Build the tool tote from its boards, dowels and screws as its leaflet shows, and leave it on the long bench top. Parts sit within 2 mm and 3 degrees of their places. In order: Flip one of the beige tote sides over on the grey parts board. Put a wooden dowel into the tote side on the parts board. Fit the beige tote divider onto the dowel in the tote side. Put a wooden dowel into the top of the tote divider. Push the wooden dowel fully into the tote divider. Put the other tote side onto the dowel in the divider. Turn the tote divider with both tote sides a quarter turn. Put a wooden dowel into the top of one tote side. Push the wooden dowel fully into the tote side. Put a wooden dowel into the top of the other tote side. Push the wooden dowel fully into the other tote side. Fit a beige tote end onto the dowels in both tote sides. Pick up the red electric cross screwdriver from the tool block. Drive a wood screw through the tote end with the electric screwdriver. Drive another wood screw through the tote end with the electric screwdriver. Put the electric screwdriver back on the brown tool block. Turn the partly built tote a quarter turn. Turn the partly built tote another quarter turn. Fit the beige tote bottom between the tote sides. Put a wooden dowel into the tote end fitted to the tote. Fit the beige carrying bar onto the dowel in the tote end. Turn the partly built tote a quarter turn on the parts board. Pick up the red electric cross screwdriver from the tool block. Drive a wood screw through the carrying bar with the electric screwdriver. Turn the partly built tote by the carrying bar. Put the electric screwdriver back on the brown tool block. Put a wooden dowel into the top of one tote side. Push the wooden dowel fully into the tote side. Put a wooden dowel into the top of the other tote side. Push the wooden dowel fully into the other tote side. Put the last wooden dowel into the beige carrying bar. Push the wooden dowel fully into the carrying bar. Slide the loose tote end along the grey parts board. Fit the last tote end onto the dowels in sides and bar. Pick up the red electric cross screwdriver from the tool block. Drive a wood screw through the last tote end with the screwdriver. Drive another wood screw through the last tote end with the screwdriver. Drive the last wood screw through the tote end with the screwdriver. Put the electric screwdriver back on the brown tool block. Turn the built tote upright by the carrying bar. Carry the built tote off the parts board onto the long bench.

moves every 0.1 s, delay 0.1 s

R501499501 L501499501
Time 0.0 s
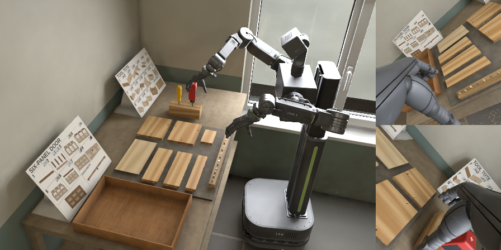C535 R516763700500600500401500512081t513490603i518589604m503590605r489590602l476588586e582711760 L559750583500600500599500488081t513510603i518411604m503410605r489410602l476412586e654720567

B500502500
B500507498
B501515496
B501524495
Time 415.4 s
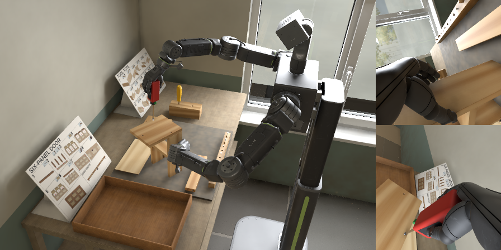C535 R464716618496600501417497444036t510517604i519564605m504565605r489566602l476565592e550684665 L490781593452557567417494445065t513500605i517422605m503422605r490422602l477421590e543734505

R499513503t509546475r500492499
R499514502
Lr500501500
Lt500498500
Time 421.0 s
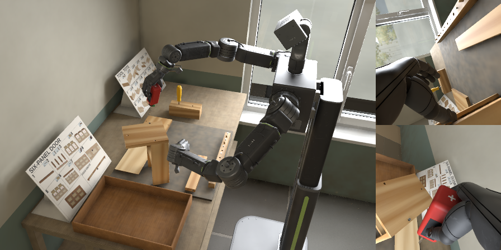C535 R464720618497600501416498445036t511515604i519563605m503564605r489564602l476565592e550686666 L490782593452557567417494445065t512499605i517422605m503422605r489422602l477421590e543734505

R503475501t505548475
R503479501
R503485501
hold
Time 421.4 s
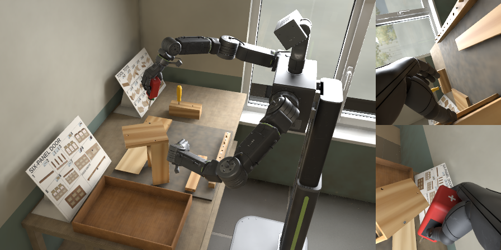C535 R464712618497600501416498445036t510515604i519563605m503564605r489565602l476565592e550682664 L490782593452557567417495445065t512499605i517422605m504422605r489422602l477421590e543734505

hold
hold
R505500507499501500500
R508503515499503500500
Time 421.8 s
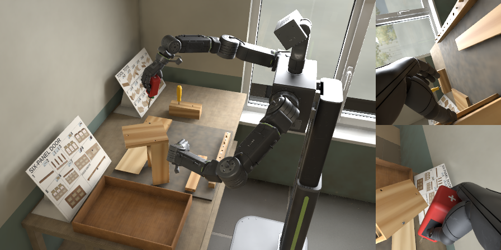C535 R464710618497600501416498445036t509515603i519563605m503564605r489565602l476565592e550682663 L490782593452557567417495445065t512499605i517422605m503422605r489422602l477421590e543734505

R513509528498506500500e508503536
R518514539496508500500e513504549
R522518549495510500500
R525521554494511499500
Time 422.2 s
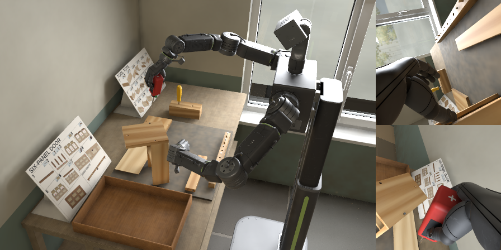C535 R467714627497600498413496451036t509515603i519563605m503564605r489565602l476565592e552682674 L490782593452557567417495445065t512499605i517422605m504422605r489422602l477421590e543734505

R525522556494512499500
R525523557495512499500
R525522557495512499500
R526522557495512499500e533514543
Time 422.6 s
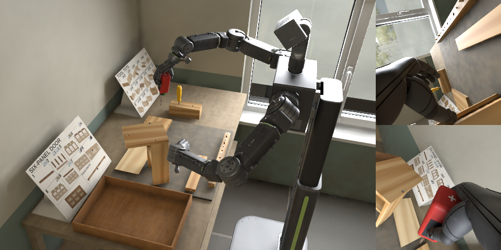C535 R474721644497600492407494463036t509515603i519563605m503564605r489565602l476565592e562687695 L490782594452557567417494445065t512499605i517422605m504422605r489422602l477421590e543734505

R526522557494512499500e534513539
R525522557494512499500e535513535
R525522557494512499500e535513531
R525522556495513499500e536514528
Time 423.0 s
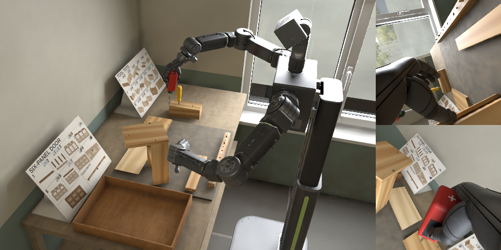C535 R484730665496599485403492479036t509515603i519563605m503564605r489565602l476565592e574691709 L490781594452557567417494445065t512499605i517422605m504422605r489422602l477421590e543734505

R525522556495513499500e537513525
R525522556495512499500e537511522
R525522556495512499500
R525522556495512499500
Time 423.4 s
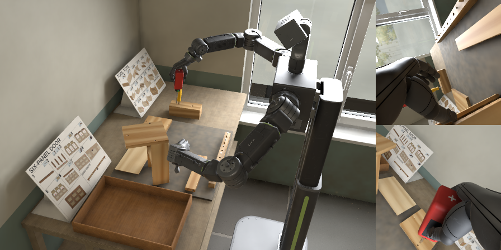C535 R492738685494598479400492494036t509515603i519563605m503564605r489565602l476565592e588696719 L490782594452557567417494445065t512499605i517422605m504422605r489422602l477421590e543734505

R525522555495512499500
R525522555495512500500
R525522556495512500500
R525522556495512499500
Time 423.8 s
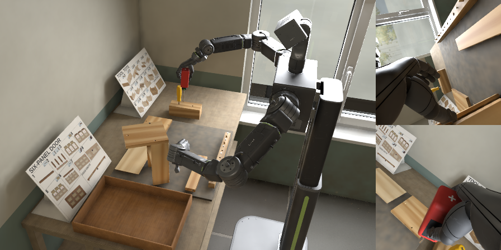C535 R500746704491596474401493509036t509515603i519563605m503564605r489565602l476565592e600700724 L490782594452557567417494445065t512499605i517422605m503422605r489422602l477421590e543734505

R524522555495512499500
R524523553495512499500e519505504
R521523546496511500500
R517523538497509500500
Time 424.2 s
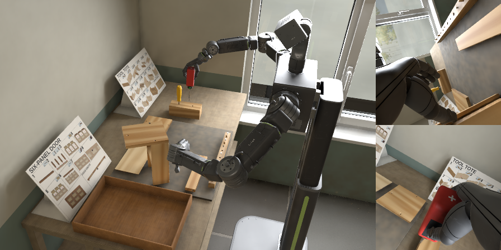C535 R508754723488594469403495523036t509515603i519563605m503564605r489565602l476565592e610703726 L490781594452557567417494445065t512499605i517422605m504422605r489422602l477421590e543734505

R512523524498506500500
R507521514
R504517505
R502512501
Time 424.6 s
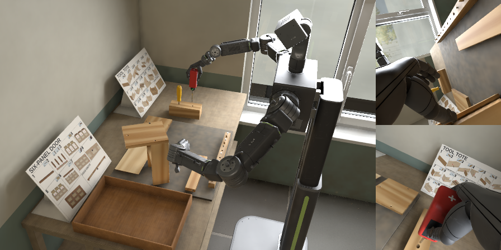C535 R512763731485593467405496530036t509515603i519563605m503564605r489565602l476565592e613705727 L490782594452557567417494445065t512499605i517422605m503422605r489422602l477421590e543734505

hold
hold
hold
hold
hold
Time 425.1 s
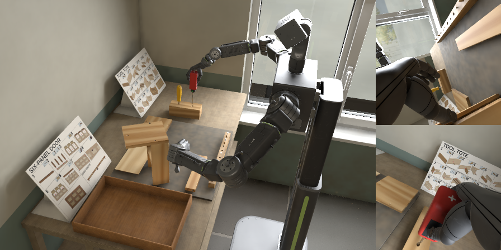C535 R512765732485593468405496530036t509515603i519563605m503564605r489565602l476565592e612707726 L490781594452557567417494445065t512499605i517422605m504422605r489422602l477421590e543734505

hold
R500498497
R499498496
hold
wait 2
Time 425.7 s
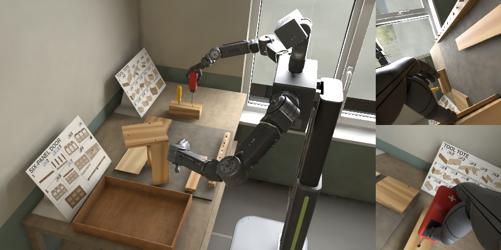C535 R511765731486594468405496530036t509515603i519563605m503564605r489565602l476565592e612707726 L490782594452557567417494445065t512499605i517422605m503422605r489422602l477421590e543734505

hold
R501499499500500499500
R501500500
R501502500499500498500
R501504500
R501506500r500491498
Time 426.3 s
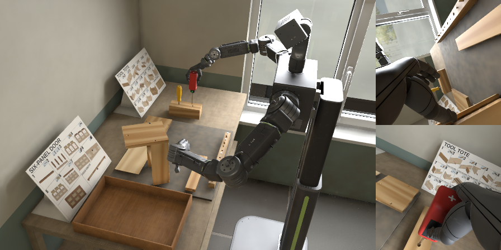C535 R511766731487594467405497530036t509515603i519563605m503564605r489565602l476565592e611707726 L490782594452557567417494445065t512499605i517422605m504422605r489422602l477421590e543734505

R501506500
R501505500
hold
R502501499
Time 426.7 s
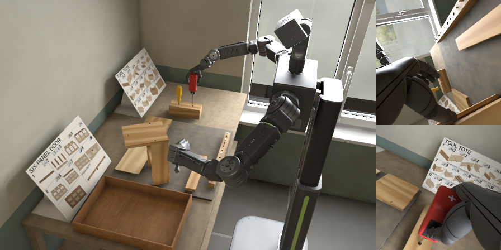C535 R511768731488593467405498530036t509515603i519563605m503564605r489565602l476565592e610708726 L490782594452557567417494445065t512499605i517422605m503422605r489422602l477421590e543734505

hold
hold
hold
R501500499
R501503499
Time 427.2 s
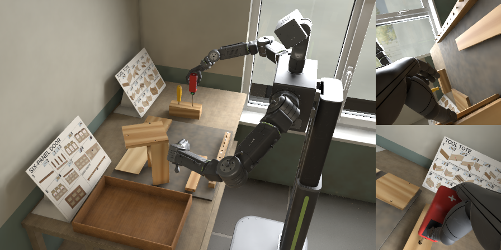C535 R512769731487593467405498530036t509515603i519563605m503564605r489565602l476565592e610708726 L490782594452557567417494445065t512499605i517422605m503422605r489422602l477421590e543734505

R501509499500500499500
R501514499
R501519499
R501521499
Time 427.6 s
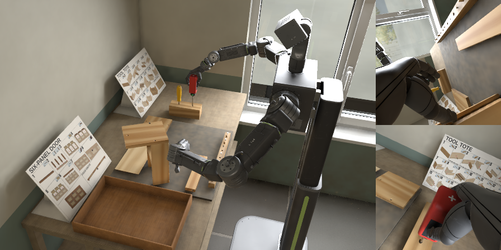C535 R511772731488593466405499530036t509515603i519563605m503564605r489565602l476565592e609710725 L490782594452557567417494445065t512499605i517422605m504422605r489422602l477421590e543734505

R501520500
R501518499
R502514499501500500500
R502509499
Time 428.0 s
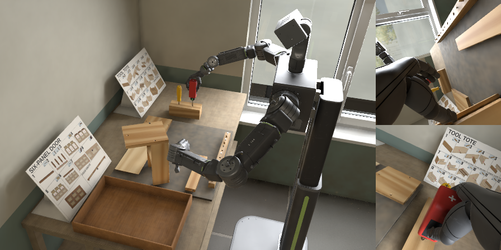C535 R511780731488593466405499530036t509515603i519563605m503564605r489565602l476565592e607713724 L490782594452557567417494445065t512499605i517422605m503422605r489422602l477421590e543734505

R502505499
R501502499
hold
R501499500
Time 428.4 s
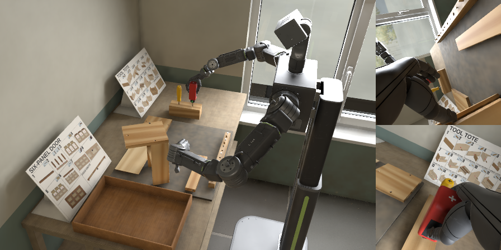C535 R511783731488594467405499530036t509515603i519563605m503564605r489565602l476565592e607715724 L490782594452557567417494445065t512499605i517422605m503422605r489422602l477421590e543734505

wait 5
R502499500
hold
hold
R501498500
hold
hold
R501499500t503527492i499489498m501491498r500496499
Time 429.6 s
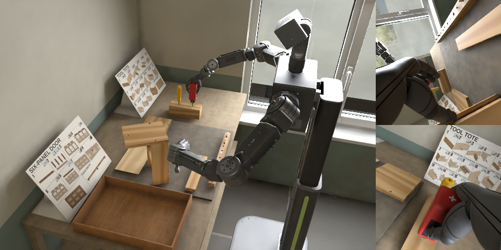C535 R511784732488594467405499530036t509515603i519563605m503564605r489565602l476565592e607715724 L490782594452557567417494445065t512499605i517422605m504422605r489422602l477421590e543734505

Rt500501500i500500501m500499500r500499500
Rt500499500i500501500m500501500r500501500l500501500
Rt499499500i500501500m499501500r500502500l500502500
Rt500499500i500502500m500502500r500503500l500503500
Rt500499500i500502500m500502500r500503500l500504500
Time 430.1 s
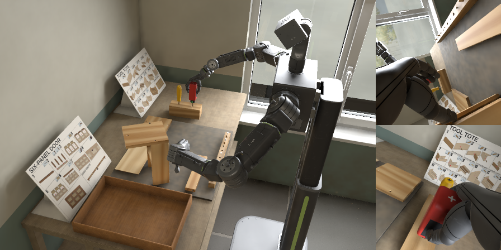C535 R511784732488594467405499530041t509512604i519565605m503566605r488566602l476566592e606715724 L490782594452557567417494445065t512499605i517422605m504422605r489422602l477421590e543734505

Rt501492500i500509500m500508500r500508500l500508500
Rt503487500i499516499m500513500r501512500l500511498
Rt504486500i498517499
Rt504491500i498513498m500505500r501504500l501503499
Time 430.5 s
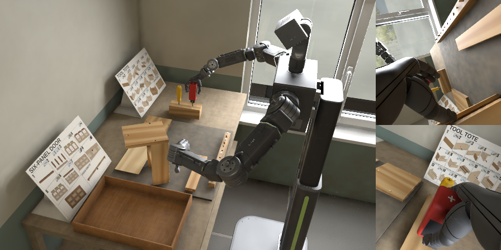C535 R512784732488594467405499530063t511502604i519578605m503576605r489577602l476576591e606715724 L490782594452557567417494445065t512499605i517422605m504422605r489422602l477421590e543734505

Rt502498500i499504499m500499500r500499500
Rt500504501i500493501r500498500
Rt499507501i500493502
Rt500527500i500484502m500494500
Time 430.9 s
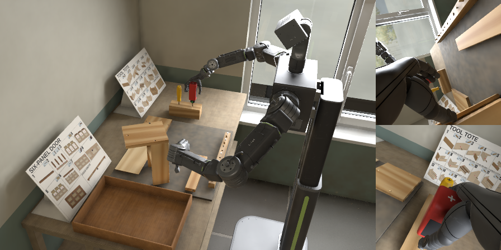C535 R512784732488594467405499530068t513499604i517582605m503577605r489577602l477578590e606715724 L490782594452557567417494445065t512499605i517422605m503422605r489422602l477421590e543734505

Rt500520500i500490501m500495500r500496500l500497501
Rt500510499i500493500r500495500l500496501
R501498499t500507498i500493499m500494499r500491500l500491501
R501497499t501510498i500492499m500493499r500492500l500492501
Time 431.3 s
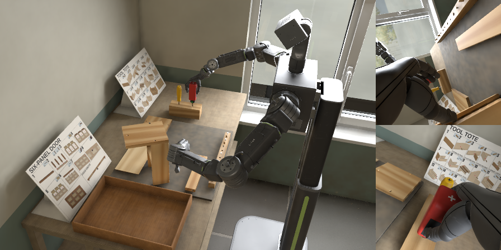C535 R512784732489594467405499530046t513514605i517571606m503572605r489573602l477574591e606715724 L490781594452557567417494445065t512499605i517422605m503422605r489422602l477421590e543734505

R501494499501500500500t501513498i500492499m500492500r500492500l500493500
R501491498502500500500t501512498m500494500r500493500l500495500e499491502
R500489498505500499500t500508499i500497500m500496500r500499500l500496500
R500488497509499498500t500506499i500499500m500498500r500499500
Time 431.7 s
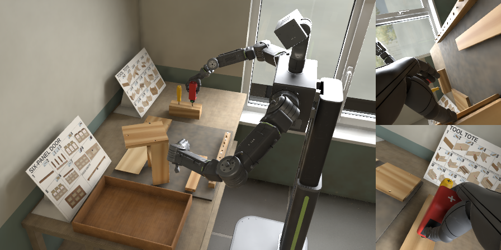C535 R512782732489594468405499530039t513515604i517566605m503566605r489566602l477565592e607714724 L490782594452557567417494445065t512499605i517422605m503422605r489422602l477421590e543734505

R500490497513498497500t500504499
R500490497516497495500t499503500i500501500m500499500r501500500
R500492496517497494500t499502500
R499492496517497494500
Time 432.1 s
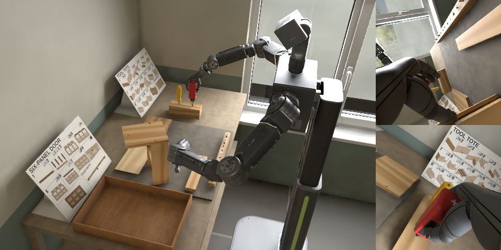C535 R511780731494598482404499527040t513514604i517567605m503566605r489566602l477563592e606709725 L490781594452557567417494445065t512499605i517422605m504422605r489422602l477421590e543734505

R500494496515498496500t500501500r500499500
R500495498511498497500
R500497498507499498500t501500500
R500498499i500501500
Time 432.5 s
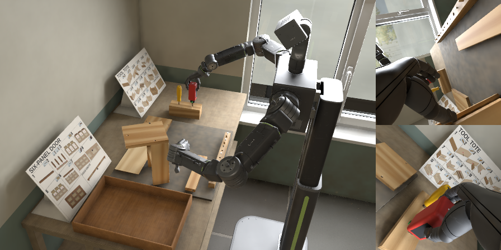C535 R511778731499600499403500525041t513514605i517567605m503566605r490566602l477563592e604707725 L490782594452557567417494445065t512499605i517422605m504422605r489422602l477421590e543734505

hold
Rt500502500i500499500m500498500l500499500
Rt499502500i500499500
hold
R502500499
R502502499
R501505499t500501500
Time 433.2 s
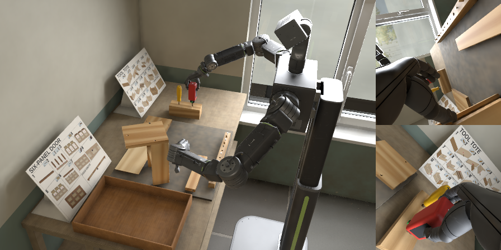C535 R511778731500600500403500525040t513513605i517567605m503566606r490565602l477563592e604706725 L490782594452557567417494445065t512499605i517422605m503422605r489422602l477421590e543734505

R501508499500499500500
R500511499
R500512499
R500511499500499500500
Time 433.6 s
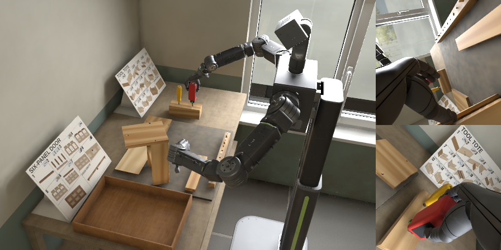C535 R511780731500600500403500524041t513513605i517567605m503565606r490565602l477563592e603707724 L490781594452557567417494445065t512499605i517422605m504422605r489422602l477421590e543734505

R501508499
R501505499
hold
hold
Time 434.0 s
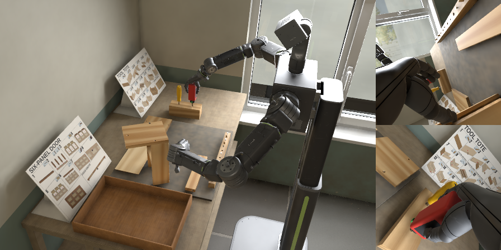C535 R511783731500600500403500523041t513513605i517567605m503565606r490565602l477563592e602709724 L490781594452557567417494445065t512499605i517422605m503422605r489422602l477421590e543734505

hold
Rt501507499i500498500m500498499r500499500
Rt503525494i500488498m500494498r500497499
Rt505542483i500478495m500488497r500494499
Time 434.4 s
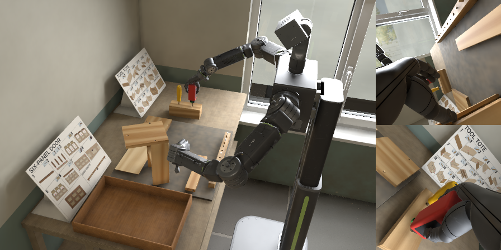C535 R511783731500600500403500523040t513513605i517567605m503565605r490565602l477563592e602709724 L490782594452557567417494445065t512499605i517422605m504422605r489422602l477421590e543734505

Rt506548475i500474493m500485496r500493499
Rt506548474i499474492m500485495r500493499
Rt507549472i499472491m500483495l500498500
Rt507550471r501492498
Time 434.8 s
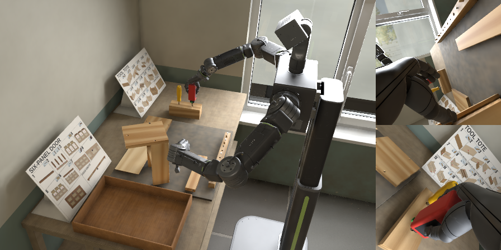C535 R511784731500600500403500523036t513516604i518564605m503564605r489563602l477563592e602709724 L490781594452557567417494445065t512499605i517422605m503422605r489422602l477421590e543734505

Rt506550470i500471491m501482495
Rt506551469i499470490m501482494
hold
hold
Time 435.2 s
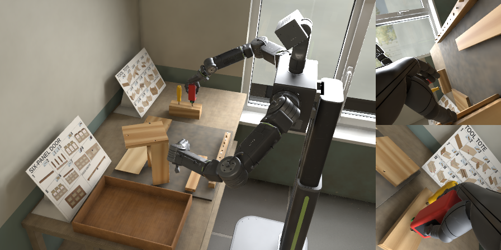C535 R511783731501600500403500523035t514516605i520564605m503564605r490563602l477561592e602709724 L490781594452557567417494445065t512499605i517422605m503422605r489422602l477421590e543734505

hold
R501497499
R501492499
R501483499500500501500
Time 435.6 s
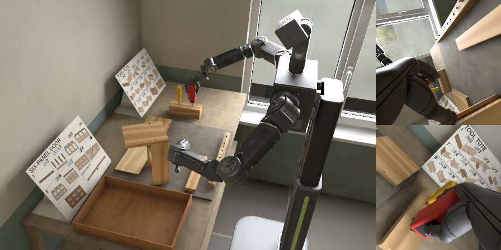C535 R511783731501600501403501523035t514516605i521564605m503564605r490563602l477561592e602709724 L490781594452557567417494445065t512499605i517422605m504422605r489422602l477421590e543734505

R500474499t506550470i496471490
R501466498
R501462498e506485503
R500462499
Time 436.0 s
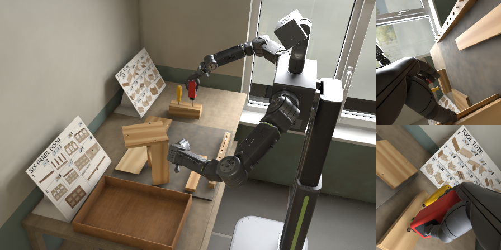C535 R511777731501600500403500523035t514516605i517564605m503564605r489563602l477561592e604707725 L490781594452557567417494445065t512499605i517422605m503422605r489422602l477421590e543734505

R500465499500499501500
R500473500t505551469r501493499
R501480499
R501488499500500501500
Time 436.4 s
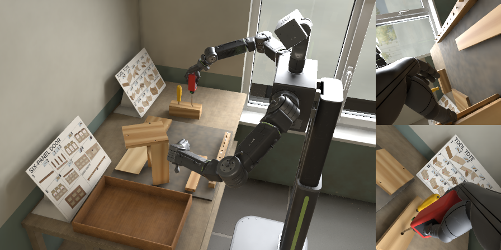C535 R511766731500600501403500522035t515516605i516565605m503563605r489562602l477561592e606702726 L490782594452557567417494445065t512499605i517422605m503422605r489422602l477421590e543734505

hold
hold
hold
hold
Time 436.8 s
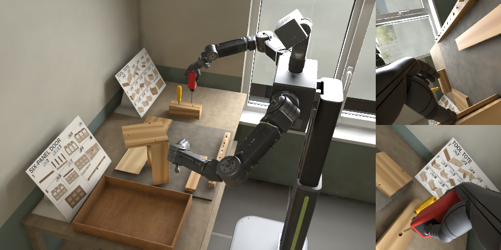C535 R511763731499600500403499522035t515516605i516565605m503563605r489562602l477561592e607701726 L490781594452557567417494445065t512499605i517422605m503422605r489422602l477421590e543734505

L506498498i500501500r500502500l500502501
Rt504550470 L512496496t501485500i500509501m500504500
L521494493t500499500i500502500m500502500
L529491491t500487500i500508500m500505500
L534490490500501500500t500505499i500497499m499500500
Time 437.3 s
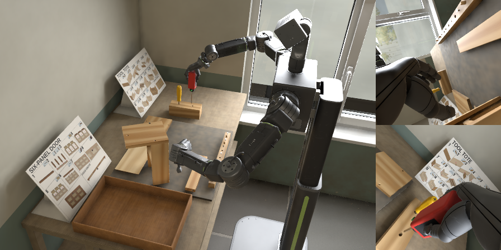C535 R511763731499600500403499522035t515516605i516565605m503563605r489562602l477561592e607701726 L492781593452557567417494445055t513493605i517427606m504424605r489423602l477422591e545733502

L535490490m500499500
L529492492
L521494494t500503500
L512496497
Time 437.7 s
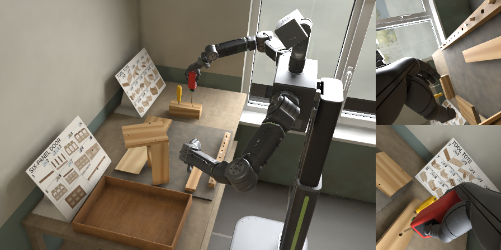C535 R511763731499600500403499522035t515516605i516565605m503563605r489562602l477561592e607701726 L504778590452557566417494445059t513496604i517425605m503424605r489423602l477423591e550728495

Rt503550470
hold
hold
hold
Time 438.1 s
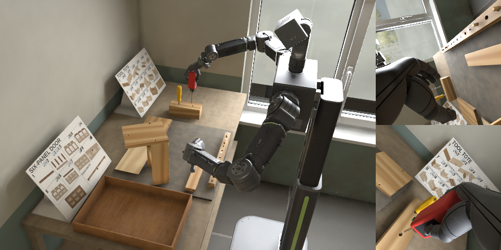C535 R511763731499600500403499522035t514516605i516564605m503564605r489562602l477561592e607702726 L507777589452557567417494445060t513497604i517424605m503424605r489423602l477423591e551727493

hold
L501500498
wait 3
L501499499
R501493499e498494500 L501494499e497493500
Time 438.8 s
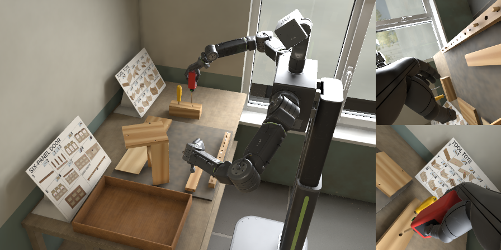C535 R511763731499600500403499522035t514516605i516564605m503564605r489562602l477561592e607701726 L507777589452557567416494445060t513497604i517424605m503424605r489423602l477423591e552727493

R501485499t503550470e498486500 L501486499e497485500
R501475499e499478500 L501477499e498478500
R502469499e499474500 L501470499e499474500
R502468499e499473500 L502469499e500474500
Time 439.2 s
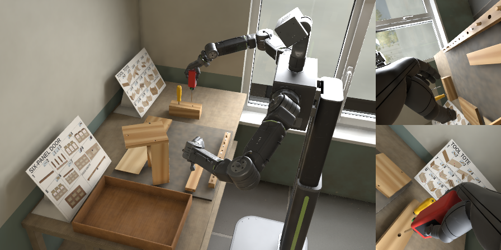C535 R510760731499600500403499522035t513516604i516564605m503564605r489563602l477561592e607698726 L506773589452557567416494445060t513497604i517424605m503424605r489423602l477423591e551723493

R502470499e498474500 L501472499e499475501
R501477499e497476499 L501479499e499478502
R501486499t504550471i500472491e497483499 L501488499e499485503
hold
